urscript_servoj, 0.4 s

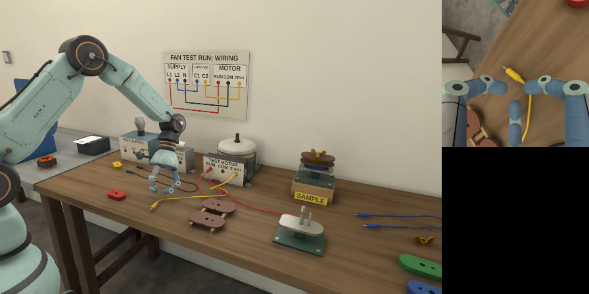R joints 19 28 99 -12 72 -22, 327 -187 41, -54 -9 -84, 83 13 -54, 26, tips 0 -21 133, 18 11 133, -18 10 133. Torso joints 149. Base. Camera -275 -717 489, 85 41 -34, 44 -90 1
servoj([0.3312, 0.4901, 1.7234, -0.2089, 1.2566, -0.3834])
rq_move(208)
set_thumb([0.000, -0.021, 0.133])
set_index([0.018, 0.011, 0.133])
set_middle([-0.018, 0.010, 0.133])
set_torso([0.149])
set_base([0.000, 0.000, 0.0000])

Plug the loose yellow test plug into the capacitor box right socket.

servoj([0.3310, 0.4891, 1.7369, -0.2129, 1.2396, -0.3818])
set_index([0.019, 0.011, 0.133])
set_middle([-0.018, 0.011, 0.133])
